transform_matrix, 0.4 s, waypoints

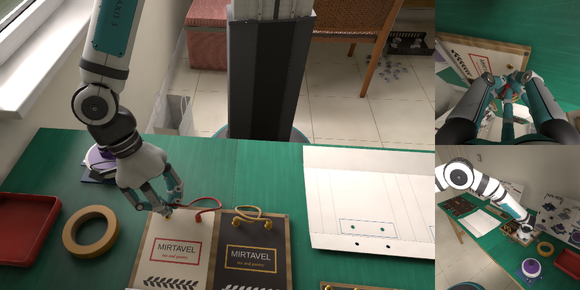R 604 -322 60, 30 34 -89, -54 83 14, 8, tips 0 -10 146, 11 -5 144, 7 10 146, -7 12 145, -11 -4 145. Base. Camera 929 -216 615, -66 1 -76, 5 100 -3
matrix: -0.790 -0.536 0.296 0.604 -0.435 0.832 0.344 -0.322 -0.431 0.143 -0.891 0.060; gripper: 0.008; thumb: 0.000 -0.010 0.146; index: 0.011 -0.005 0.144; middle: 0.007 0.010 0.146; ring: -0.007 0.012 0.145; little: -0.011 -0.004 0.145
base: 0.000 0.000 0.000

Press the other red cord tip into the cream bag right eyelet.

matrix: -0.777 -0.540 0.324 0.606 -0.423 0.828 0.368 -0.323 -0.467 0.148 -0.872 0.058; gripper: 0.007; thumb: 0.000 0.008 0.134; index: -0.010 0.003 0.128; middle: -0.009 -0.013 0.126; ring: 0.006 -0.009 0.128; little: 0.013 0.004 0.127
